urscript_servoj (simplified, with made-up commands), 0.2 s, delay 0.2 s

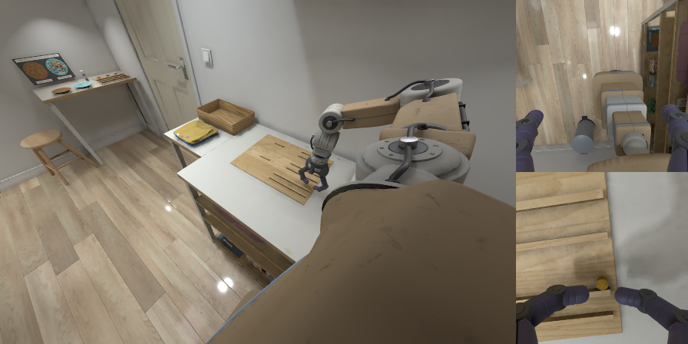R joints 71 96 -96 105 -64 -5 -74, 203 -567 28, 0 0 -100, -99 13 0, 24, tips 0 -21 130, 0 20 130. L joints 156 0 -136 82 -59 70 -106, 383 142 410, 0 0 -100, 0 -100 0, 126, tips 0 75 146, 0 -74 147. Torso joints 512. Base. Head -50 45. Camera 71 -65 583, 45 -54 -71, -77 -64 0
right: servoj([1.2394, 1.6734, -1.6741, 1.8327, -1.1236, -0.0846, -1.2966])
right: rq_move(206)
right: set_thumb([0.000, -0.021, 0.130])
right: set_index([0.000, 0.020, 0.130])
left: servoj([2.7168, -0.0042, -2.3790, 1.4243, -1.0240, 1.2201, -1.8539])
left: rq_move(0)
left: set_thumb([0.000, 0.075, 0.146])
left: set_index([0.000, -0.074, 0.147])
set_torso([0.512])
set_base([0.000, 0.000, 0.0000])
set_head([-0.8737, 0.7853])

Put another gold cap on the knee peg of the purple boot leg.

right: servoj([1.1896, 1.6412, -1.7257, 1.7843, -1.0149, -0.0843, -1.3198])
left: servoj([2.7172, -0.0036, -2.3786, 1.4252, -1.0242, 1.2198, -1.8537])
set_base([0.000, 0.000, -0.0002])
set_head([-0.8709, 0.7849])
